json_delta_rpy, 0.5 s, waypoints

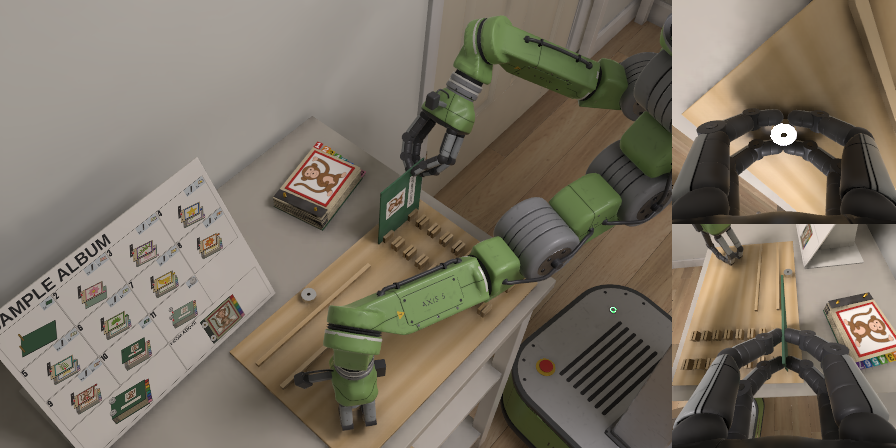R 409 374 145, -11 70 -71, 99 12 -4, 0, tips 18 -6 146, 18 6 146, -18 7 146, -18 -5 145. L 181 714 7, 0 0 -100, 87 -50 0, 4, tips 18 11 130, 18 -9 131, -18 -8 131, -18 6 131. Base. Camera -231 1064 1236, 47 -37 -80, -63 -78 -1

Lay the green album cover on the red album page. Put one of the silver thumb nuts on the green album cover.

{"right": {"position": {"x": 0.8, "y": -4.2, "z": 18.2}, "thumb": {"thumb_x": 0.0, "thumb_y": 31.2, "thumb_z": -22.2}, "index": {"index_x": 0.0, "index_y": -42.4, "index_z": -35.3}, "middle": {"middle_x": 0.0, "middle_y": -43.0, "middle_z": -35.0}, "ring": {"ring_x": 0.0, "ring_y": 40.0, "ring_z": -33.0}}, "left": {"position": {"x": 0.7, "y": -0.6, "z": 19.1}, "grip": 0.00, "thumb": {"thumb_x": 0.0, "thumb_y": -5.2, "thumb_z": -1.7}, "index": {"index_x": 0.0, "index_y": 8.2, "index_z": -3.0}, "middle": {"middle_x": 0.0, "middle_y": 5.3, "middle_z": -2.8}, "ring": {"ring_x": 0.0, "ring_y": -7.0, "ring_z": -3.5}}, "base": {"forward": 0.0, "left": 0.1, "turn_left": 0.0}}
